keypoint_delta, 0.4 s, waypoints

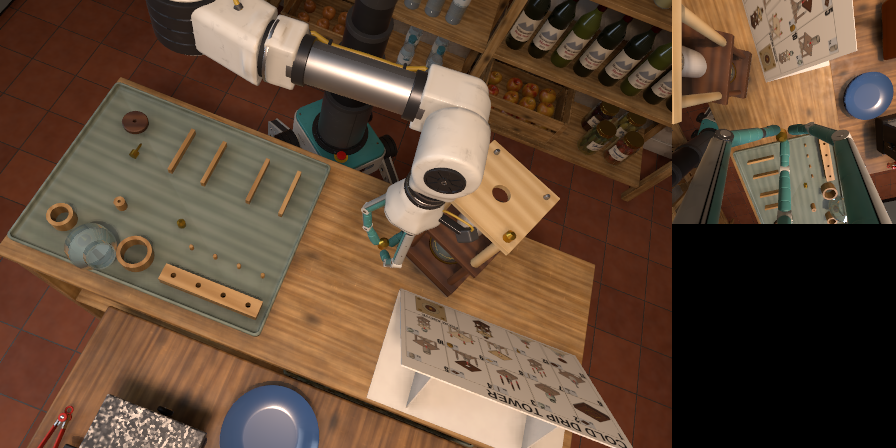R 193 745 285, -2 100 0, -90 -2 -44, 15, tips 0 -13 200, 12 7 199, -13 8 201. Base. Camera 1037, 13 91 39, 99 -15 0

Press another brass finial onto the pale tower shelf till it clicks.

R656443550485500499515501506t500508497i500500500m509488495
